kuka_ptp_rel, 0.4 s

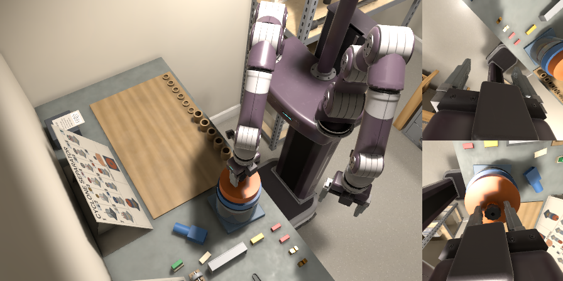R joints -46 39 23 69 0 49 -51, 398 160 247, 0 0 -100, 99 11 0, 50. L joints 52 3 17 125 0 34 -20, 234 411 320, 0 1 -100, 53 -85 0, 94. Torso joints 849. Base. Camera 805 601 1313, -31 -47 -82, -85 53 1

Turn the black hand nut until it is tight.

R: PTP_REL {A1 -0.10, A2 -0.38, A3 0.18, A4 0.49, A5 -0.22, A6 -0.33, A7 -44.70}
